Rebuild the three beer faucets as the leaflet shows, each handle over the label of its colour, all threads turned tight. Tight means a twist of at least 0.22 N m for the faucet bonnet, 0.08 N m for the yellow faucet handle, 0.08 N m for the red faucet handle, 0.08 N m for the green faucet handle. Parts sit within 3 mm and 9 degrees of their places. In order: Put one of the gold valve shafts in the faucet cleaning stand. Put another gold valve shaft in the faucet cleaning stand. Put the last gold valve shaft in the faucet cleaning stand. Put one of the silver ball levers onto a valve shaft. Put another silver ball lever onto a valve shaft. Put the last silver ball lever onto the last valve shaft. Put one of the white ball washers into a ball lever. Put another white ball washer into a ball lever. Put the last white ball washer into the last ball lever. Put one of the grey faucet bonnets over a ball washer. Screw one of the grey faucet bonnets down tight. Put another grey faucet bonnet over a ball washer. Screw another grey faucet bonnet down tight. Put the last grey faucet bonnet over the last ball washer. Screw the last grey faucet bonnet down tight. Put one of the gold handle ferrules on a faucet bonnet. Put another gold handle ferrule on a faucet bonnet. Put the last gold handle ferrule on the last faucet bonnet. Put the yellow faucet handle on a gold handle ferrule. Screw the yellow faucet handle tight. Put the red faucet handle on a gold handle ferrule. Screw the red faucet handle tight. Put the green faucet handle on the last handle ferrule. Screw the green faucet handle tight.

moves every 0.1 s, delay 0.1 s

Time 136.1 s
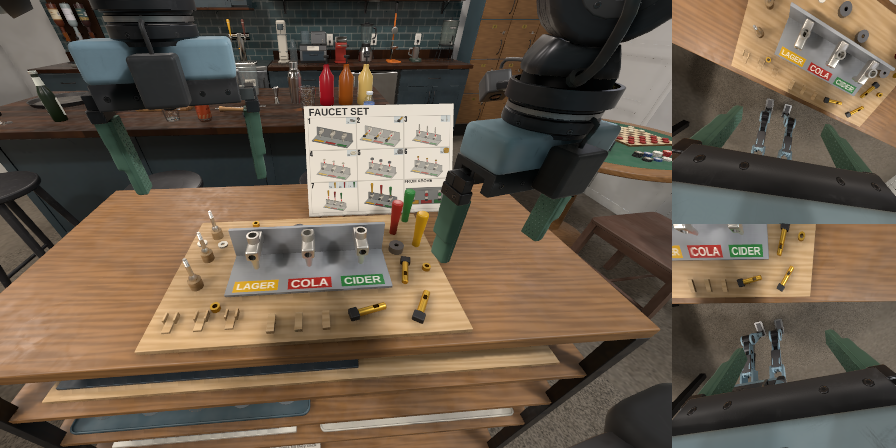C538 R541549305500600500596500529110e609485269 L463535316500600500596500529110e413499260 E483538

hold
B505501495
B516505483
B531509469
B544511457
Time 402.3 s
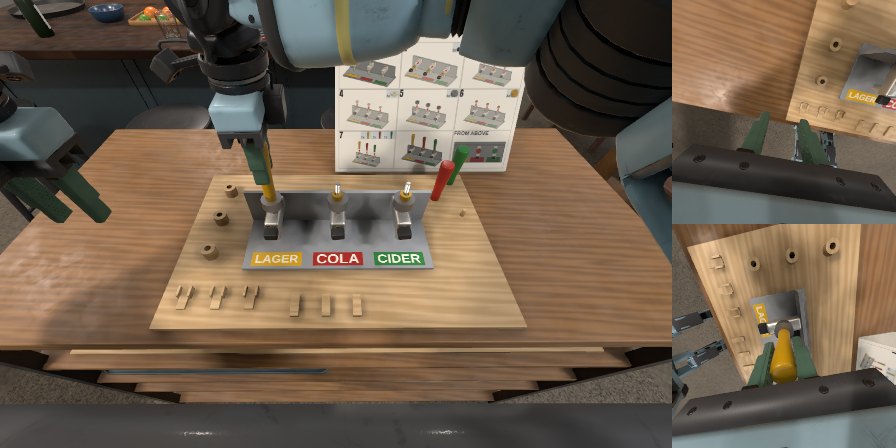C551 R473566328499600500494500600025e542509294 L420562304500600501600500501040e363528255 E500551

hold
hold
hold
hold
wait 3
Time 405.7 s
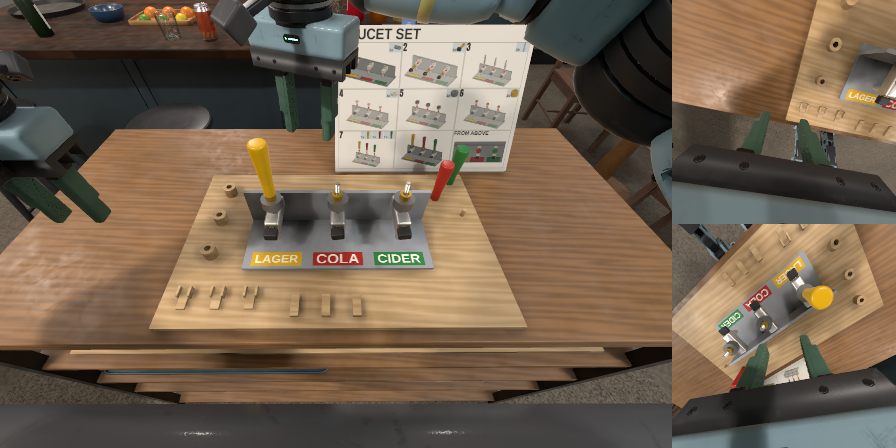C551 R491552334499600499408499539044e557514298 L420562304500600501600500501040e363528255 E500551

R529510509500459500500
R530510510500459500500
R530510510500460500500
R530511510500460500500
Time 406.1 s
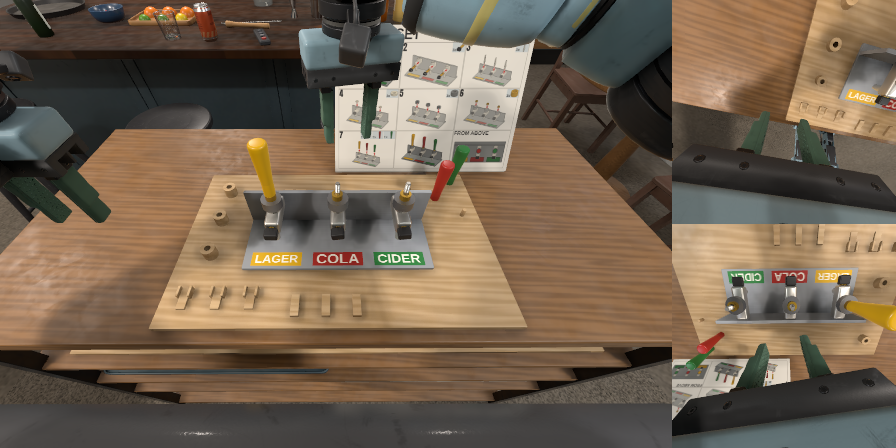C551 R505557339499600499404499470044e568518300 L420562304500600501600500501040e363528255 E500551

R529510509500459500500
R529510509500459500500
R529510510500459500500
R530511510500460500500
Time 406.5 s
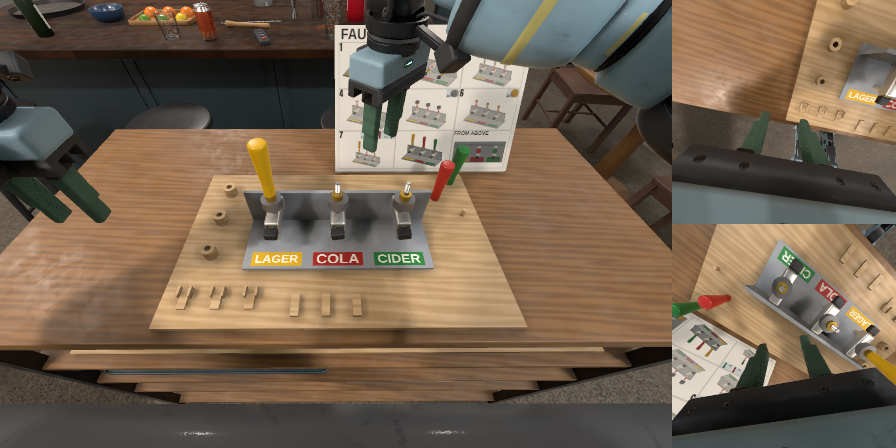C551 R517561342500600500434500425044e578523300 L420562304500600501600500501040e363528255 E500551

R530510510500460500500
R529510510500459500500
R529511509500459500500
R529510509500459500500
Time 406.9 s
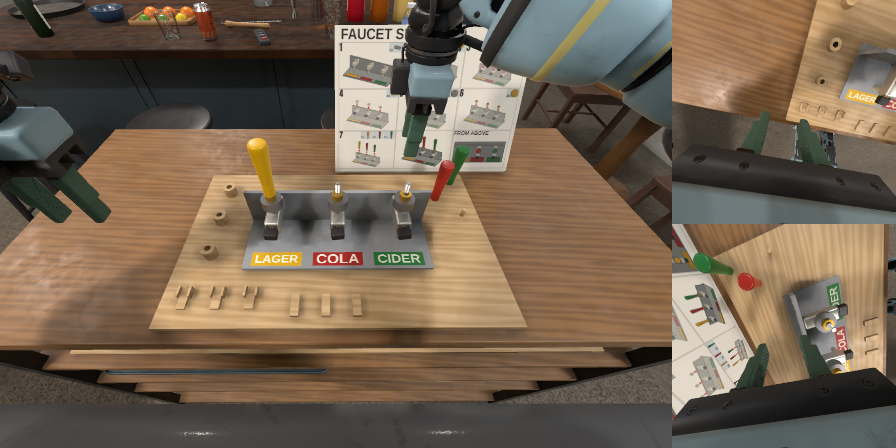C551 R531567347500600500497500400044e587527298 L420562304500600501600500501040e363528255 E500551

R529510510500459500500
R530510510500460500500e516503494
R530510510500460500500
R527511509500462500500
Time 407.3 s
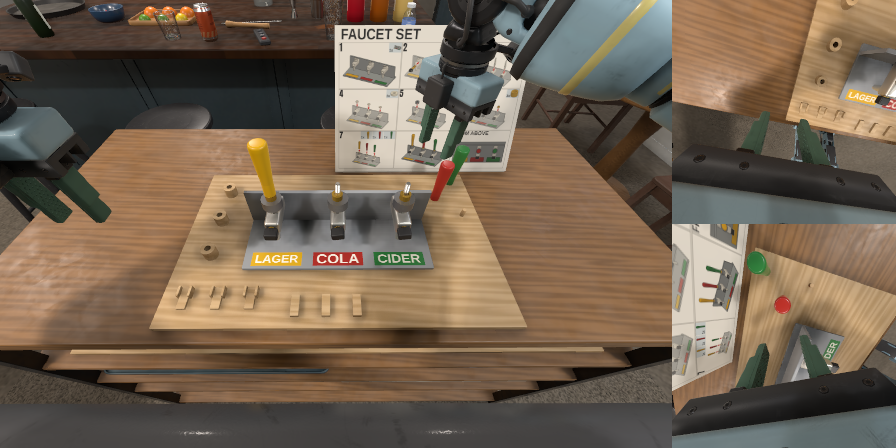C551 R543571351500600501549501413044e595531296 L420562304500600501600500501040e363528255 E500551

R524512507500466500500
R517512506500475500500
R508513503500487500500
R503510501
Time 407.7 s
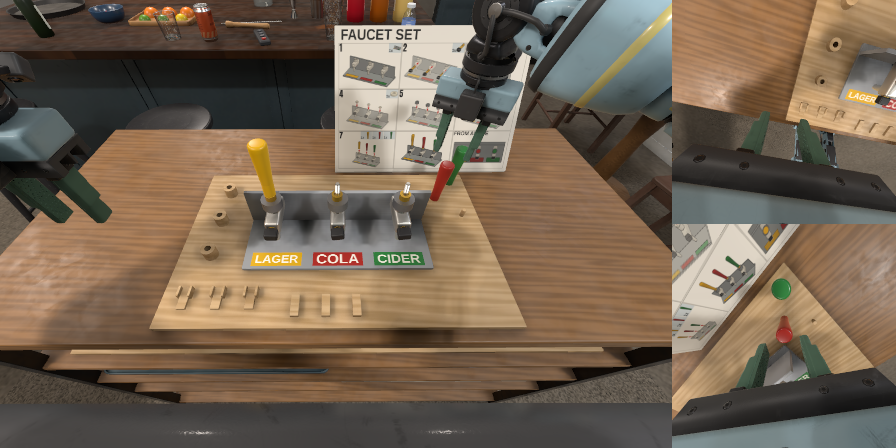C551 R554577355499600501586501449044e600534294 L420563304500600501600500501040e363528255 E500551

R501504500500499500500
hold
hold
hold
R499507500
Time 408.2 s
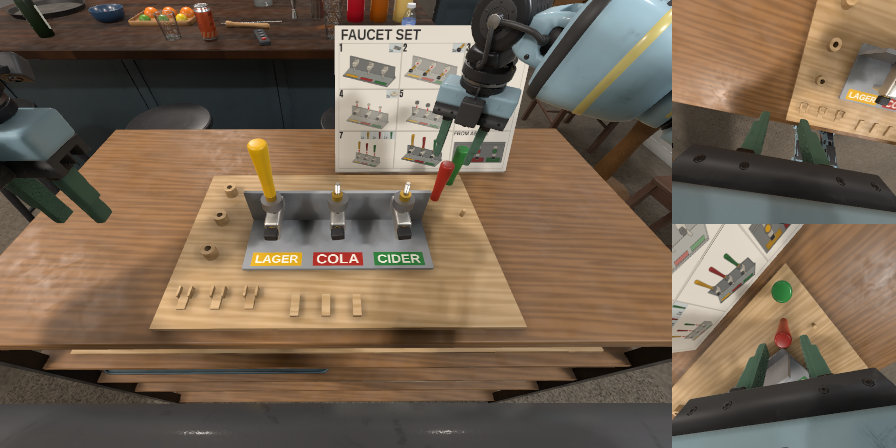C551 R554579355499600501587501450044e600535294 L420563304500600501600500501040e363528255 E500551

R499516500
R500522500
R500524501
R499525500
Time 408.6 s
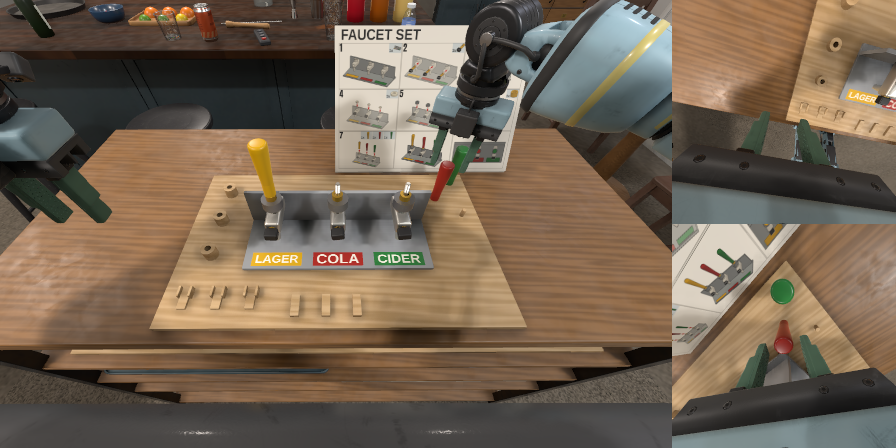C551 R554585355499600500587501450044e601538294 L420563304500600501600500501040e363528255 E500551

R499524500
R500518500
R500513500
R500507500
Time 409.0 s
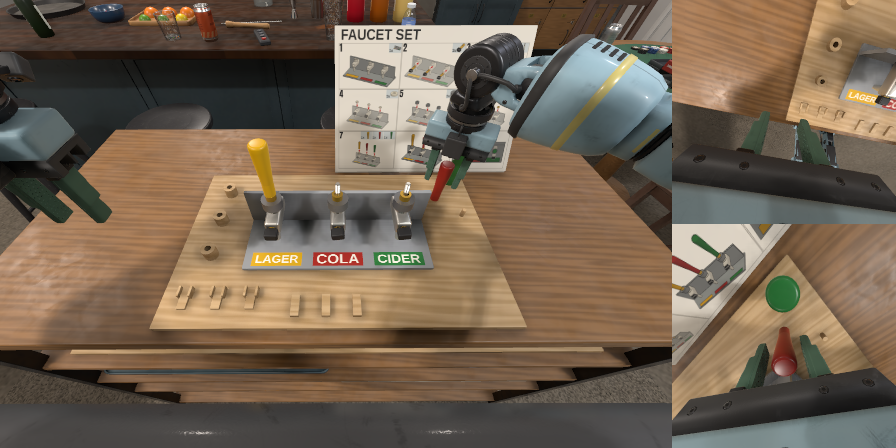C551 R554595355499600500587501450044e601543294 L420563304500600501600500501040e363528255 E500551

hold
hold
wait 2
R500500500500500500460
R500500500500500500460
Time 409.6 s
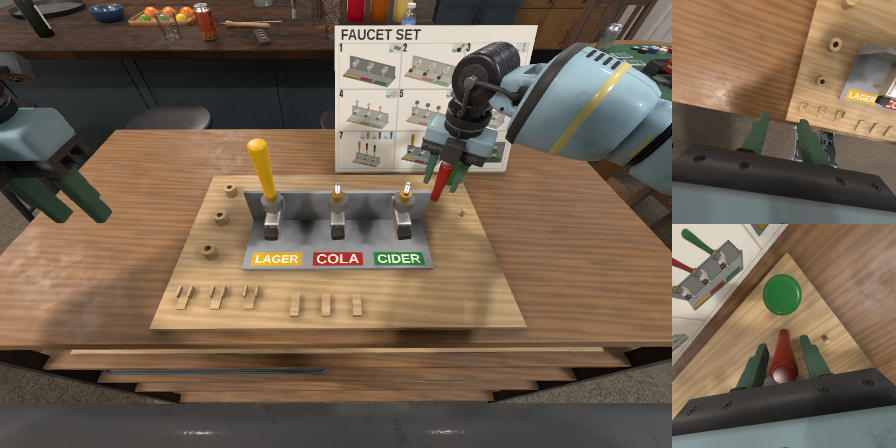C551 R554596355499600501587501450044e601543294 L420563304500600501600500501040e363528255 E500551

R500500500500500500463
hold
hold
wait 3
R500495500
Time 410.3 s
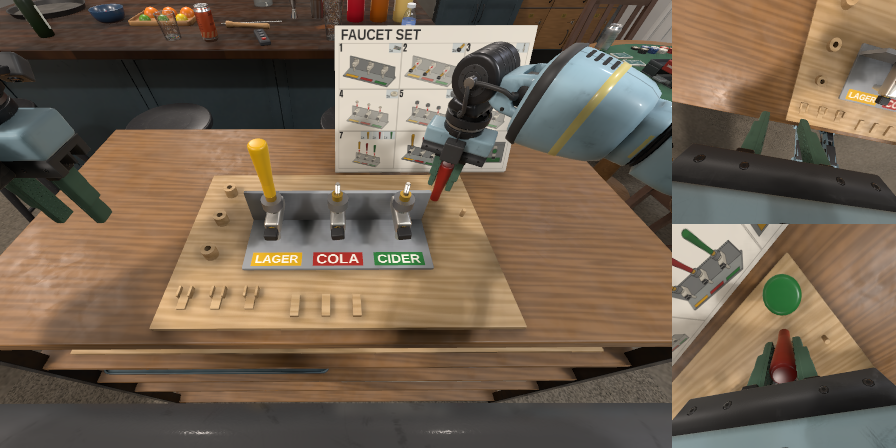C551 R554596355499600501587501450025e601543294 L420563304500600501600500501040e363528255 E500551

R500486500
R495476498500496500500
R488470494500490500500
R478468489500483500500
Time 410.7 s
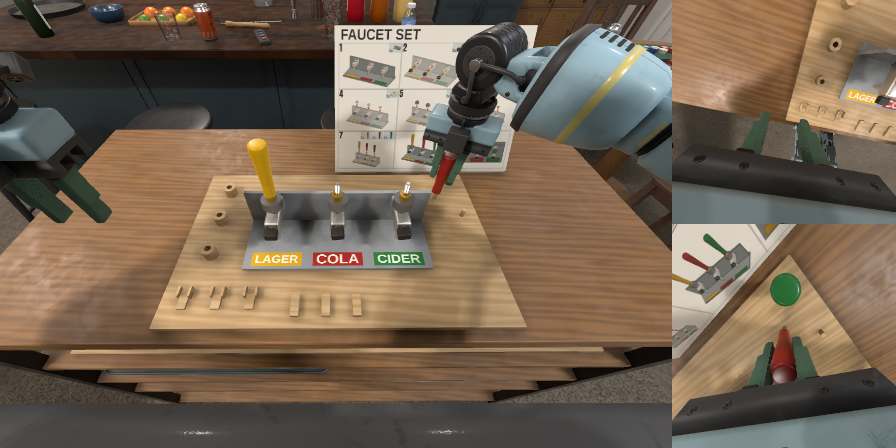C551 R552589354499600501589501454025e601541294 L420563304500600501600500501040e363528255 E500551

R471470486500477499500
R466473484499473499500
R465475483499472500500
R465476482500472500500
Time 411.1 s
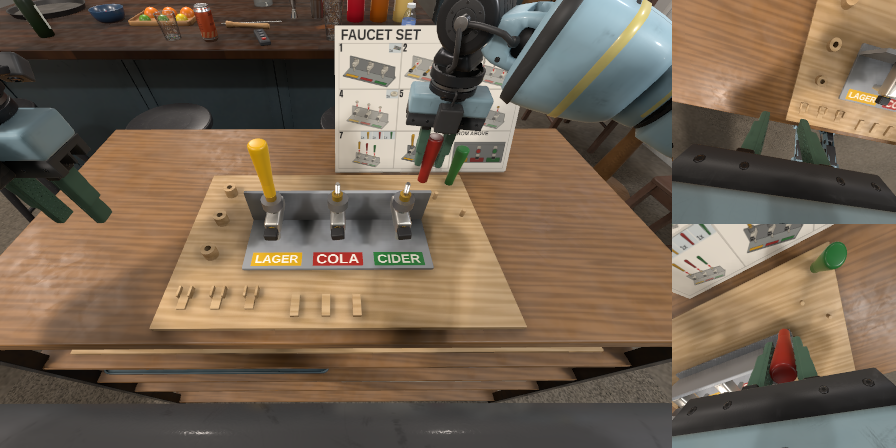C551 R539576348500600500599500489025e596535296 L420563304500600501600500501040e363528255 E500551

R465477483500472500500
R463479482500471500500e479485505
R463480482500471500500e477479504
R464481482499471500500e478480502
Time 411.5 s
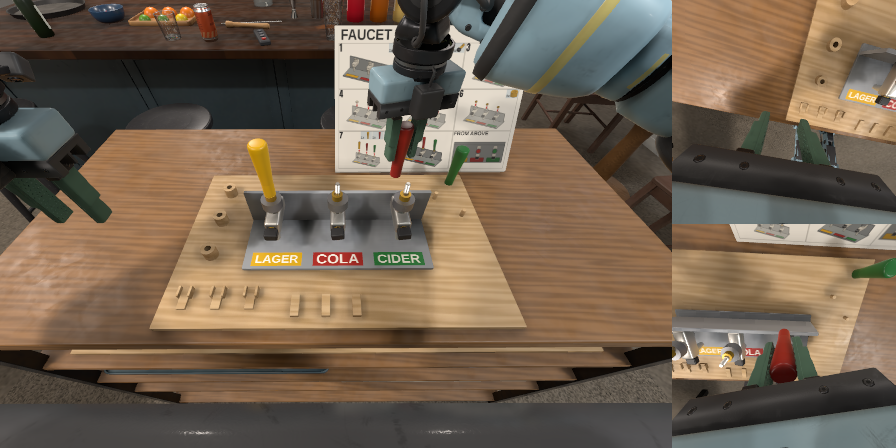C551 R523566340500600501595500533025e587529299 L420563304500600501600500501040e363528255 E500551

R464481482499471501500e475484503
R466484484500474501500
R471487487500478500500
R478491489500482500500
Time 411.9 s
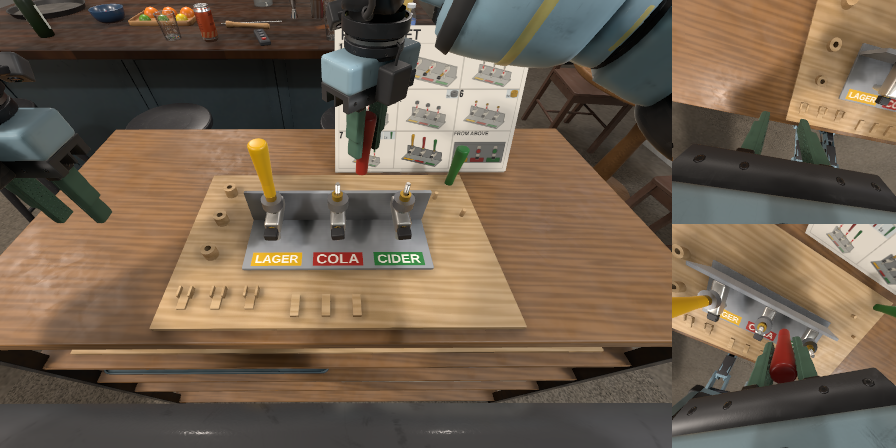C551 R508559333499600500573501568025e577522300 L420563304500600501600500501040e363528255 E500551

R484494492500487500500
R489498494500491500500
R491501496500493500500
R493502497500495501500
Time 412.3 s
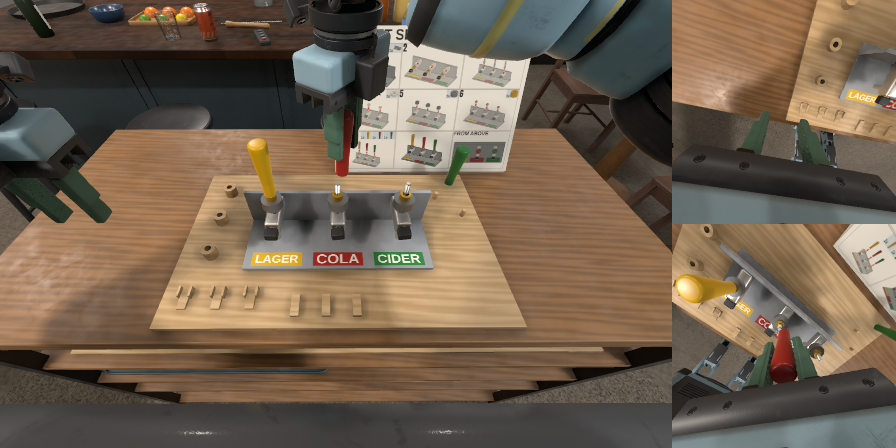C551 R501557329499600500559500581025e570520300 L420563304500600501600500501040e363528255 E500551

hold
hold
R500500500500500500500
R500500500
hold
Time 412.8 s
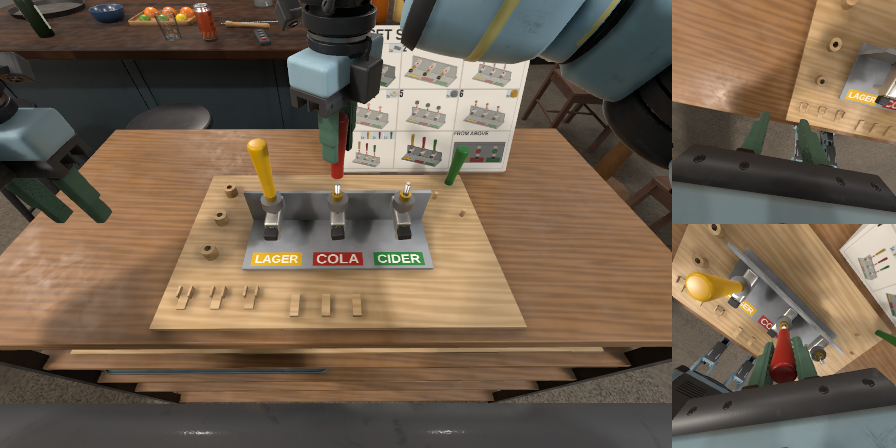C551 R500557328499600500556501583025e569521300 L420563304500600501600500501040e363528255 E500551

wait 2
R500501500
R501503500
R501505500
R501505499
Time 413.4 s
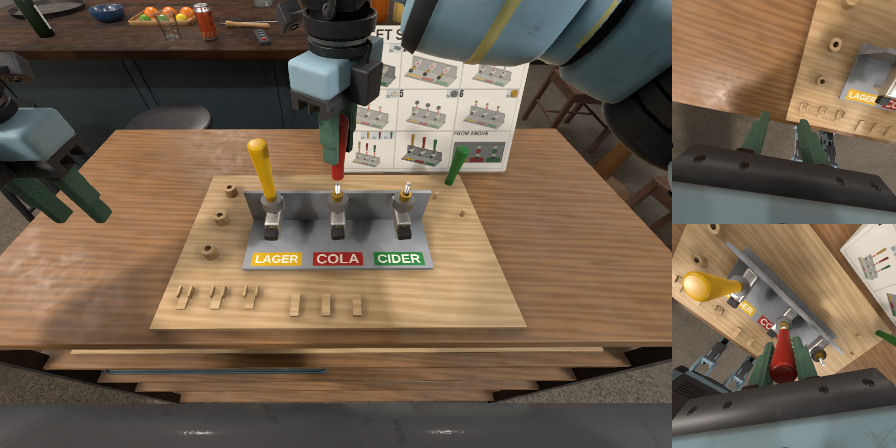C551 R500558329499600500556501583025e570521300 L420563304500600501600500501040e363528255 E500551

R501506499
R500506500
R500506500
R500505500
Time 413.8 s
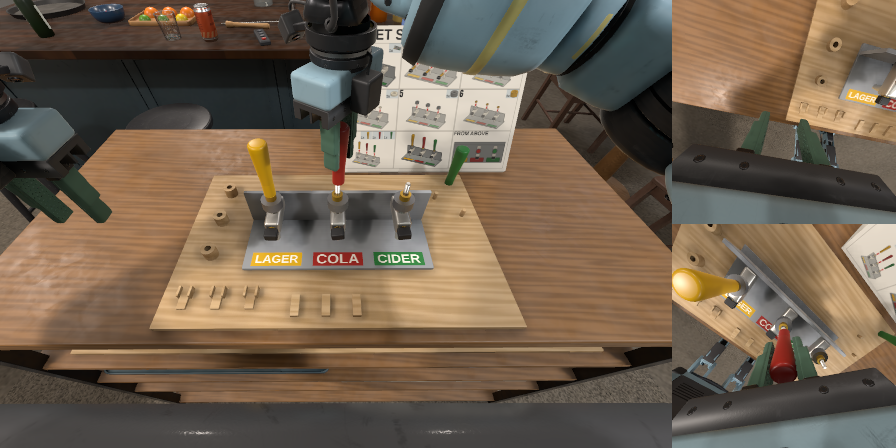C551 R500560328499600500557501582025e570523301 L420563304500600501600500501040e363528255 E500551

R500505500
R500506500
R500506500
R500505500
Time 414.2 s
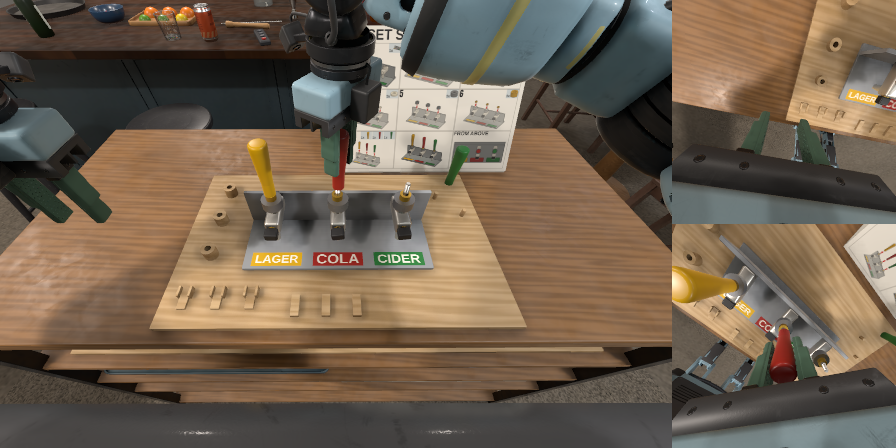C551 R500563328499600500556501583025e571524301 L420563304500600501600500501040e363528255 E500551

R500505500
R500506500
R500506500
R500505500
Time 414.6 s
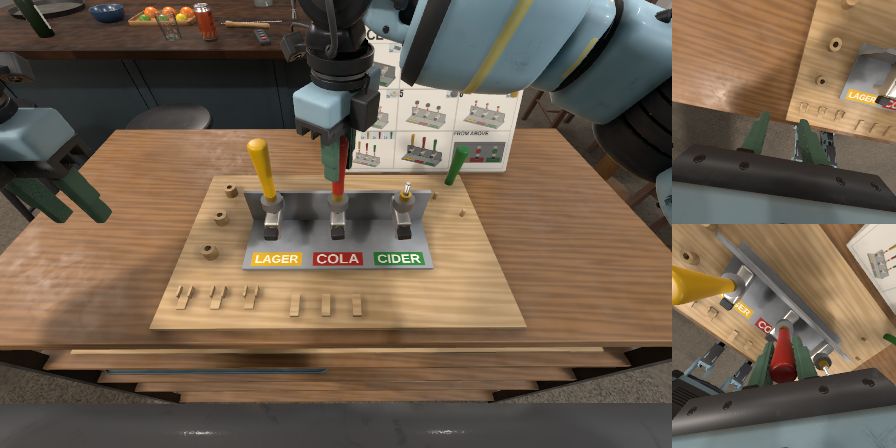C551 R500565328499600500556501583025e571525301 L420563304500600501600500501040e363528255 E500551

R500500500
hold
hold
hold
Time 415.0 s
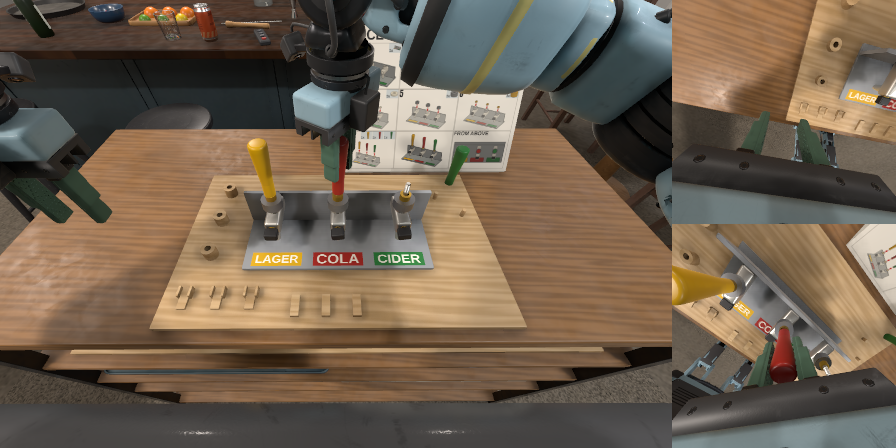C551 R500565328499600500556501583025e571525301 L420563304500600501600500501040e363528255 E500551

hold
hold
R500500501500524499500
R500500501500548499500
R501500500500556500500
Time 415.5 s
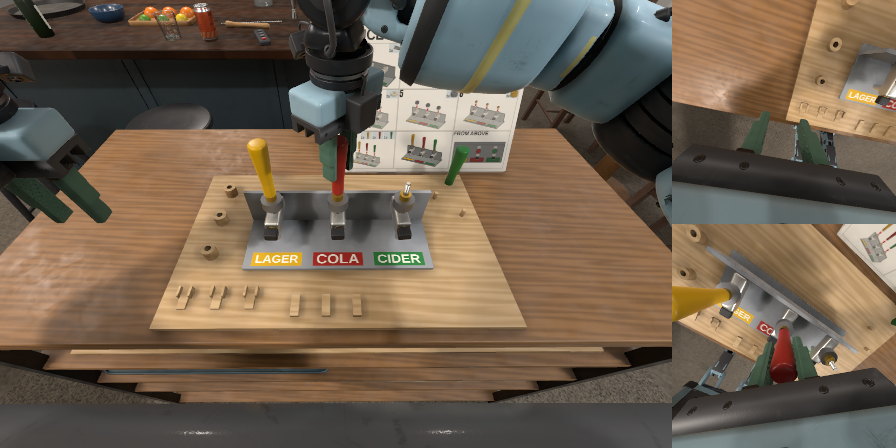C551 R500565328499600500575501566025e571525301 L420563304500600501600500501040e363528255 E500551

R501500500501557500500
R501500500500557500500
R501500500500557499500e500491498
R501500500500557499500
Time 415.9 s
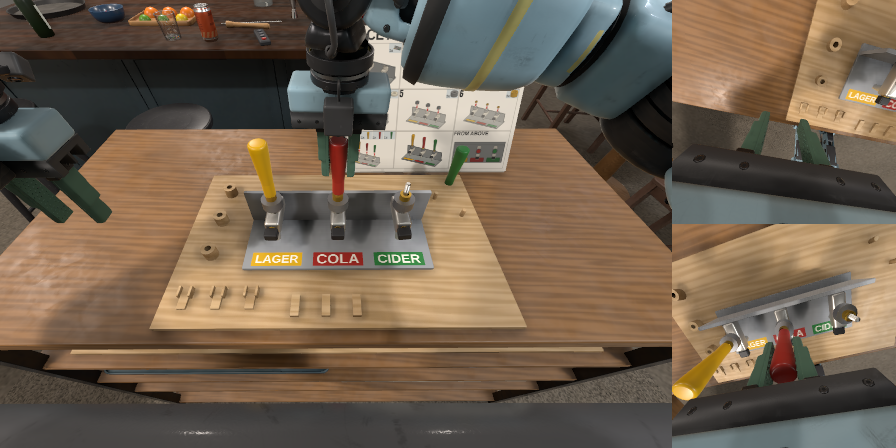C551 R500565328498600500599502486025e571524301 L420563304500600501600500501040e363528255 E500551

R501500500500557499500
R501500500500557500500
R501500500500557500500
R501500500499557499500
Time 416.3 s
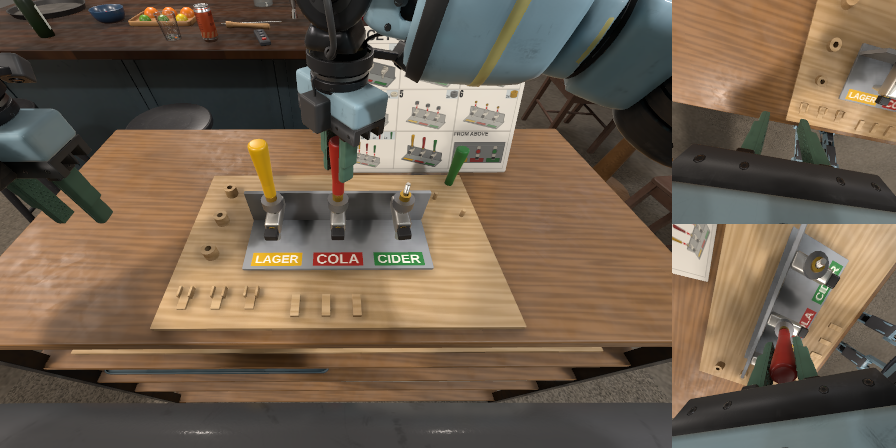C551 R500565328498600501553501415025e572521300 L420563304500600501600500501040e363528255 E500551

R501500500499558499500e499490497
R501500500500557500500
R501500499500557500500
R500500500500557500500
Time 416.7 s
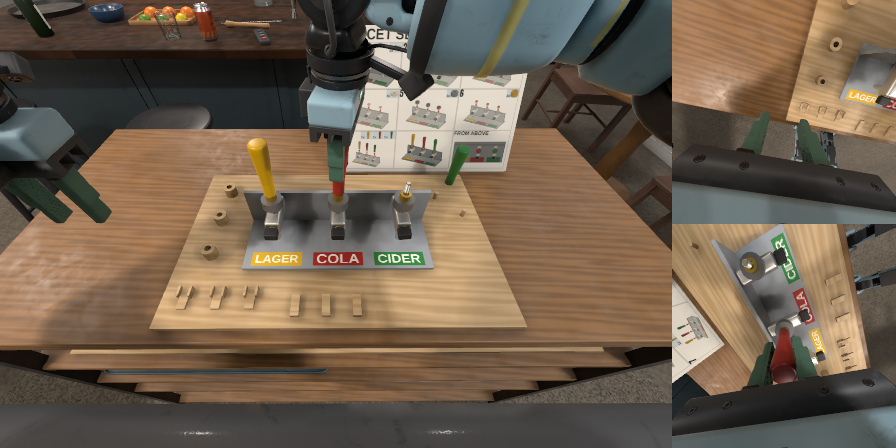C551 R500565328499600500469500405025e572517299 L420562304500600501600500501040e363528255 E500551

R500500500500557499500
R500500500500557499500e499489496
R500500500500557500500
R500500500500557500500
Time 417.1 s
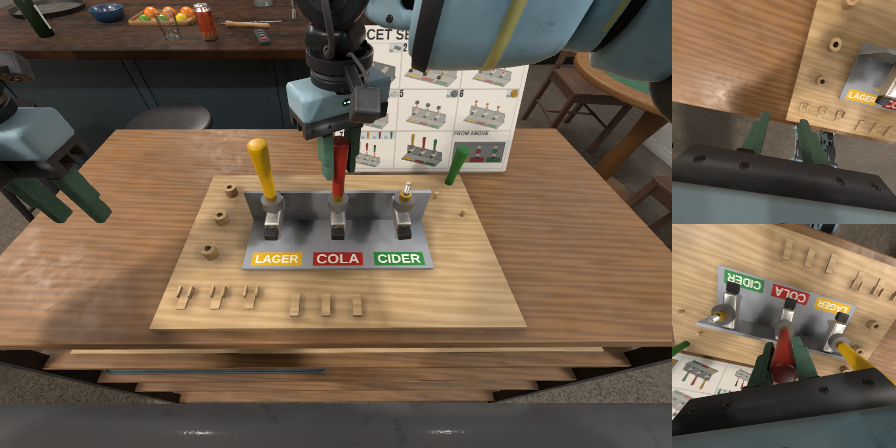C551 R500565328499600500407499462025e571514298 L420563304500600501600500501040e363528255 E500551

R500500500500557500500
R500500500500557499500
R500500500500557499500e497488495
R501500500501557500500
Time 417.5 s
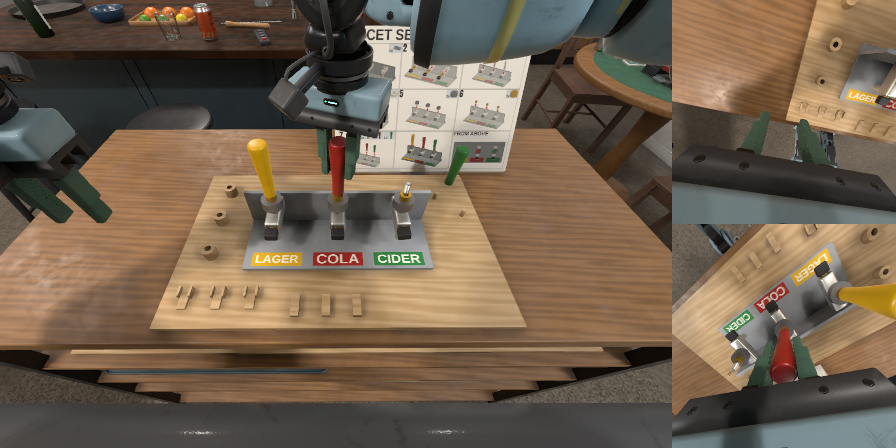C551 R500565328499600500407499536025e570510297 L420563304500600501600500501040e363528255 E500551

R501500500501557500500
R501500500500557500500
R500500501500553499500e494487494
R500500501500533499500
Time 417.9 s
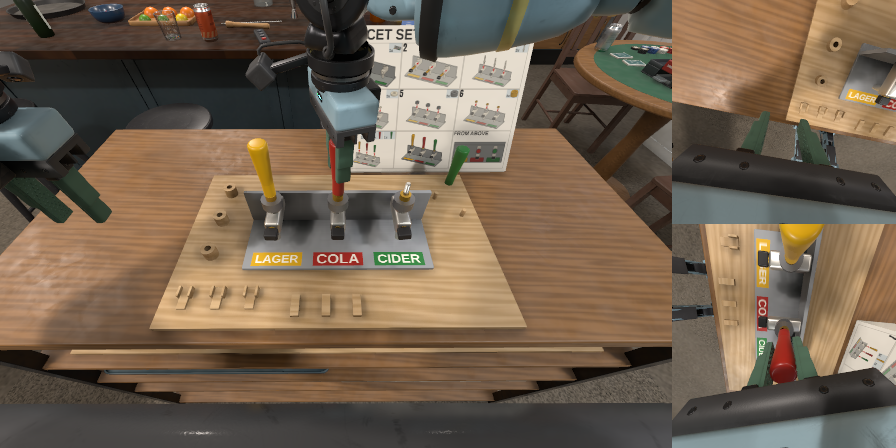C551 R500565328499600500478499597025e570505294 L420563304500600501600500501040e363528255 E500551

R500500500500508500511
R501500500500478500500
R501500500500454500500
R500501500500444500500
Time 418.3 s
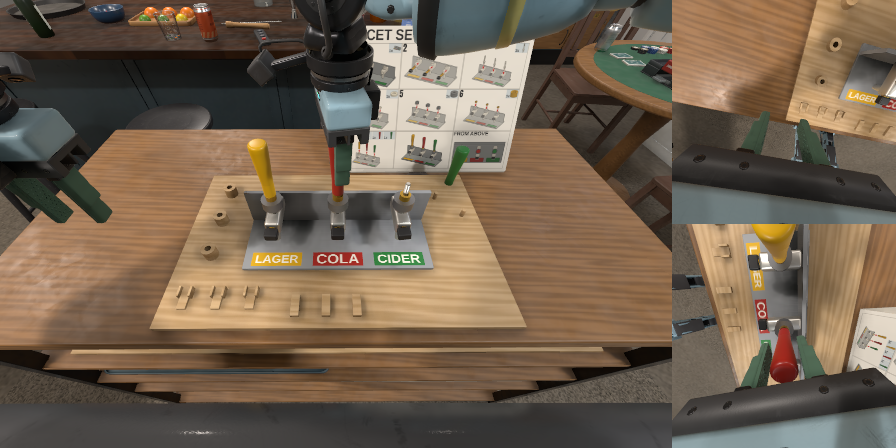C551 R500565328499600500482500598036e569503294 L420563304500600501600500501040e363528255 E500551

R499500500500443500500
R500500500500443500500e502509504
R500500500500442500500
R500500500500442500500
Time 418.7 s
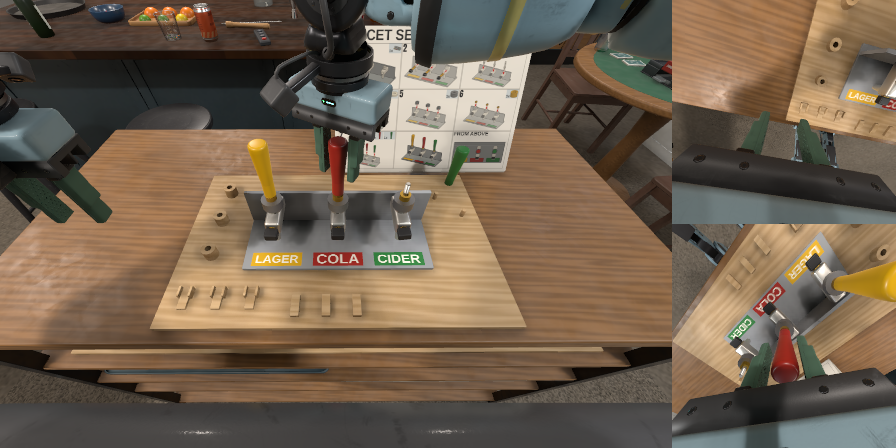C551 R500566328499600500409499541036e570509296 L420563304500600501600500501040e363528255 E500551

R500501500500443500500
R500500500500443500500
R500500500500442500500
R500500500500442500500e501507502
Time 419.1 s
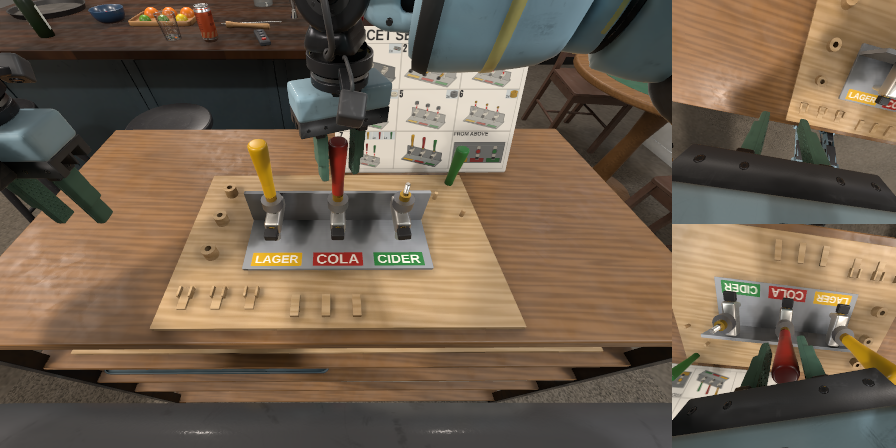C551 R500566328499600500406499466036e571514298 L420563304500600501600500501040e363528255 E500551

R500500500500443500500
R500500500500443500500
R500499500500443500500
R500501500499443500500
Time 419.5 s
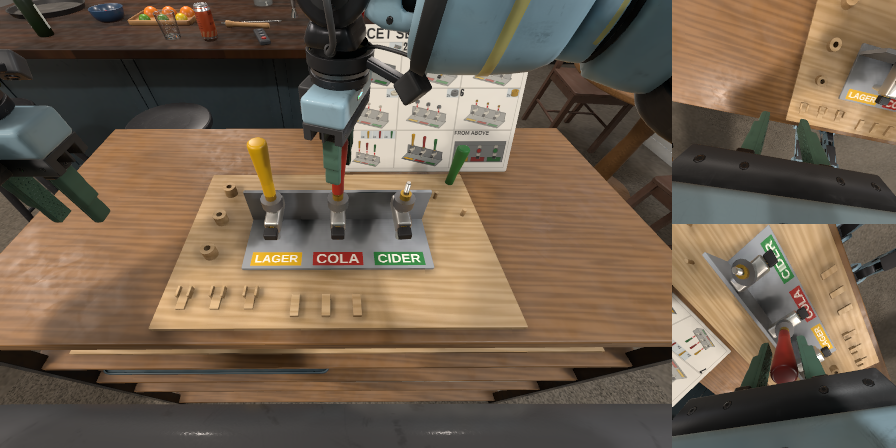C551 R500565328499600500476500403036e572517299 L420562304500600501600500501040e363528255 E500551

R500500500500442500500e499505502
R500500500500442500500
R500500500500443500500
R500501500500443500500
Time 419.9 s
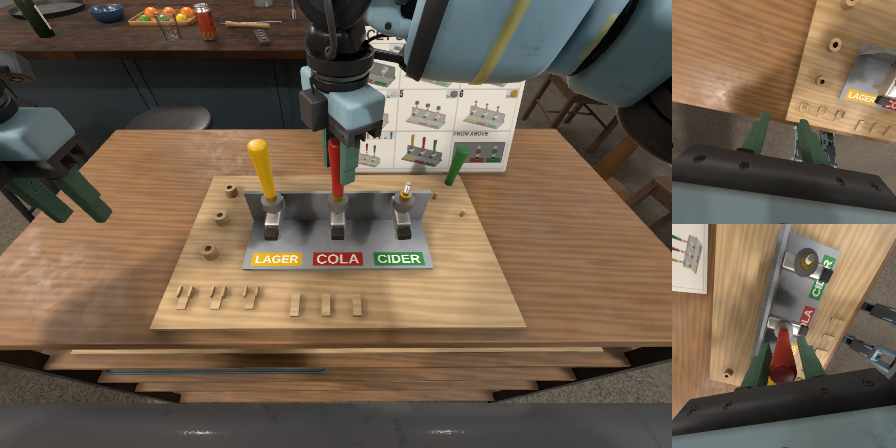C551 R500565328499600500551501414036e572520300 L420563304500600501600500501040e363528255 E500551

R500500500500443500500
R499500500500442500500
R500500500500442500500e499503501
R500500500500443500500
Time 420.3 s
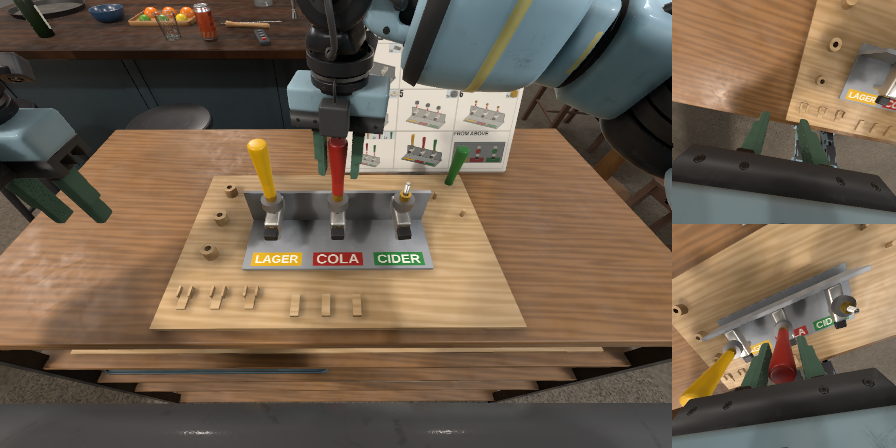C551 R500566328499600500600501495036e571524301 L420563304500600501600500501040e363528255 E500551

R500500500500443500500
R500500500500442500500
R500500500500446500483
R500500500500467500500
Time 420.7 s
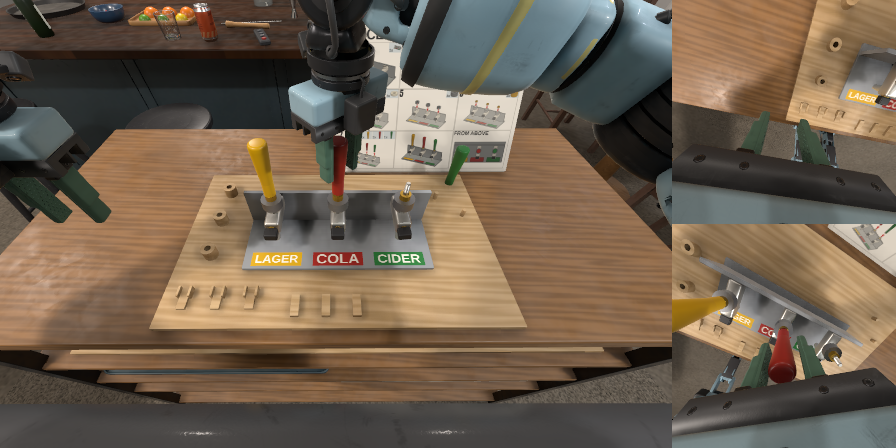C551 R500565328499600500569501572036e571526301 L420562304500600501600500501040e363528255 E500551

R500500500500488500500
hold
hold
R500500500500501499492
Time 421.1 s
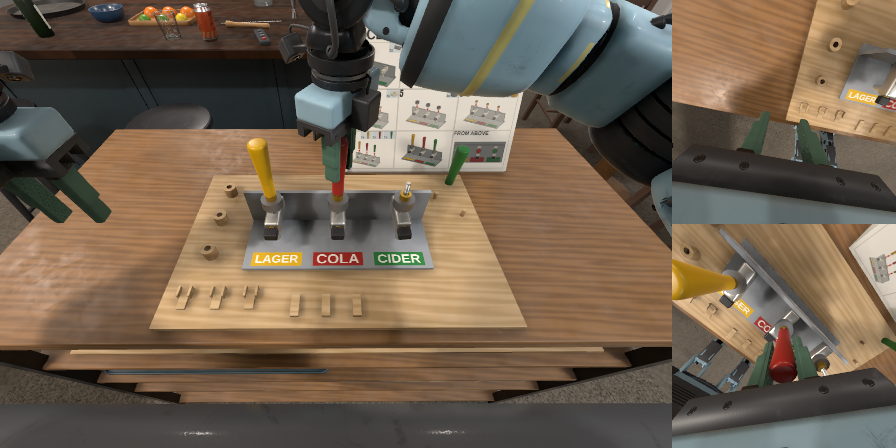C551 R500565328499600500553501585025e571527301 L420562304500600501600500501040e363528255 E500551

hold
R500500500500500500500
hold
hold
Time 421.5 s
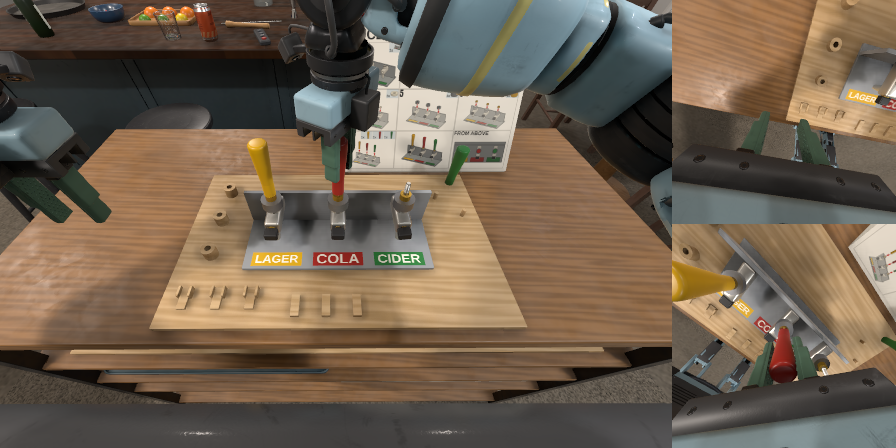C551 R500565328499600500553501585025e571526301 L420562304500600501600500501040e363528255 E500551

R500500500500524500500
R500500500500549500500e500493499
R500500500500557500500
R500500500500557500500
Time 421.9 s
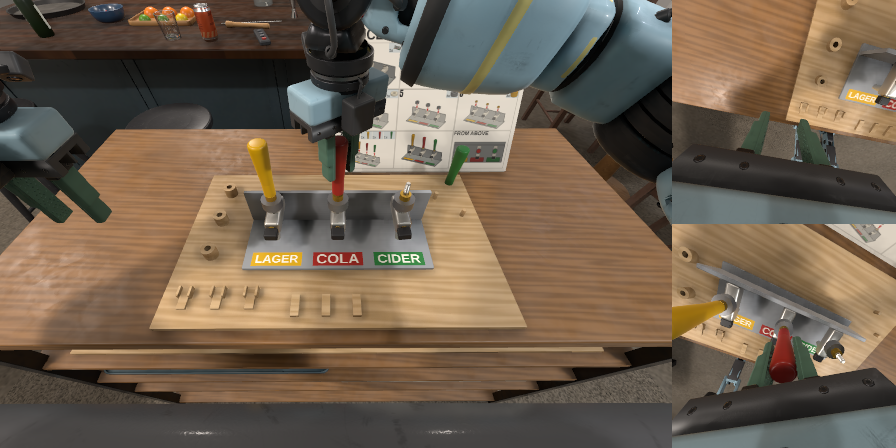C551 R500565328499600500586501551025e571525301 L420562304500600501600500501040e363528255 E500551

R500500501500558500500
R500500501500557499500
R501500500500557499500
R501500500500557500500e502491498
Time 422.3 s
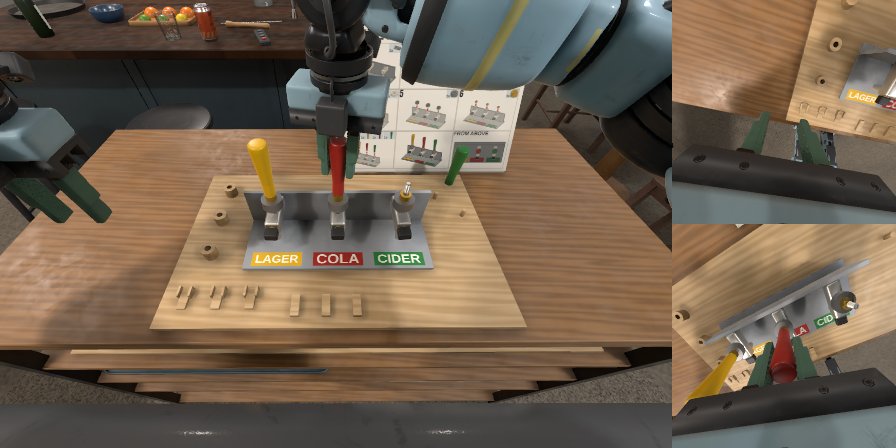C551 R500565328499600500594501467025e571523301 L420563304500600501600500501040e363528255 E500551

R501500500500558500500
R501500500500558499500
R501500500500557499500
R500500500500557500500
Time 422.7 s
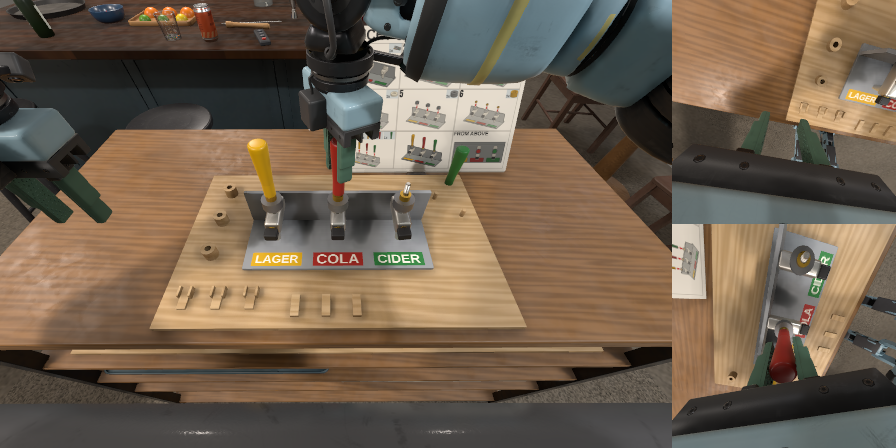C551 R500566328499600500545500411025e571520300 L420563304500600501600500501040e363528255 E500551

R500500500500558500500
R500500500500558500500e500490497
R500500500501558500500
R500500500501557500500
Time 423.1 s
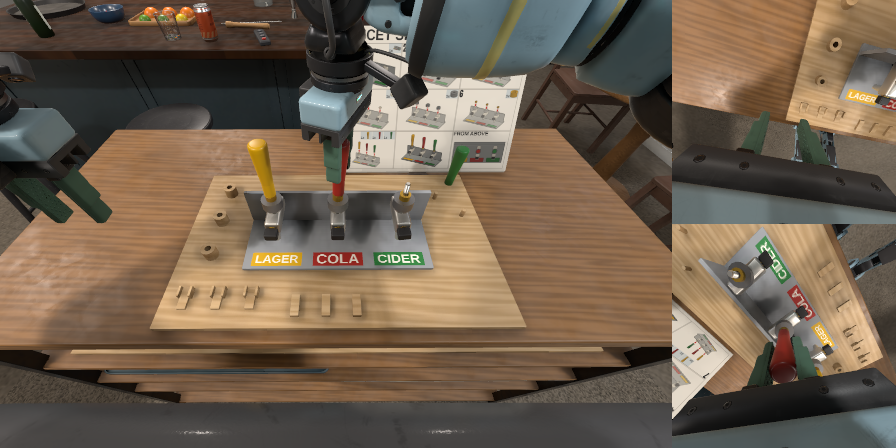C551 R500566328499600499451499413025e571517299 L420563304500600501600500501040e363528255 E500551

R500500500500557500500
R500500500500558500500
R501500500500558499500e497488496
R501500500500557499500
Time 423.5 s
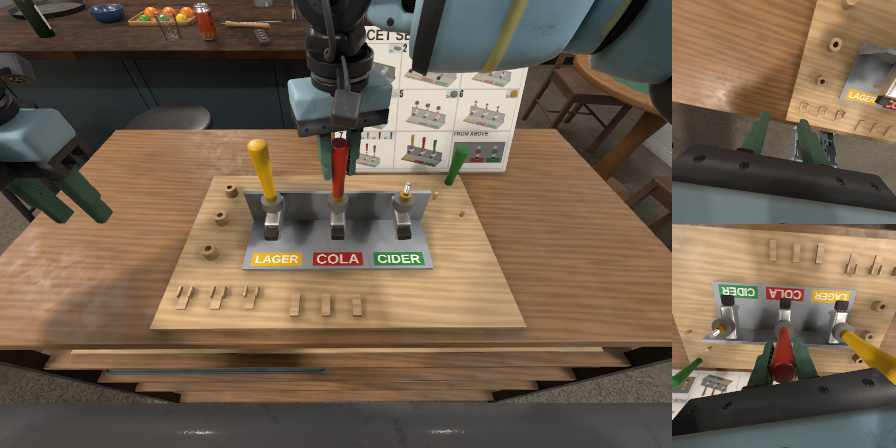C551 R500566328498600500402498482025e571514298 L420563304500600501600500501040e363528255 E500551

R501500500500557499500
R501500500500557499500
R501501500500558499500
R501501500500557499500
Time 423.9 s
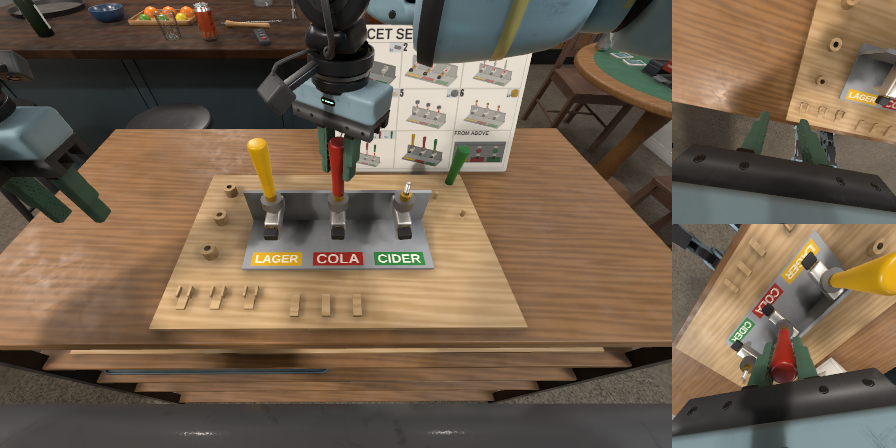C551 R500565328498600500423499564025e571509296 L420562304500600501600500501040e363528255 E500551

R500501500500557500500e496486494
R500501500500554500500
R500500500500534500500
R500500500500508500511
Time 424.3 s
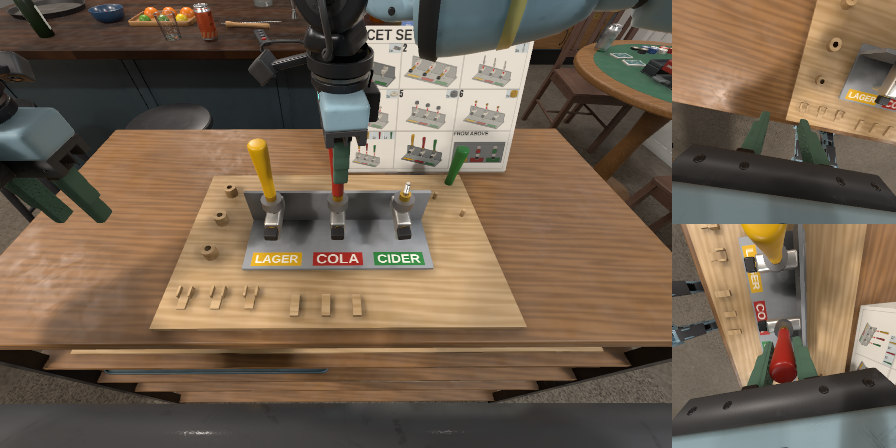C551 R500566328499600500493500600025e569503294 L420563304500600501600500501040e363528255 E500551

R500500500500477500500
R500500500500454500500
R500500500500444500500
R500500501500443500500
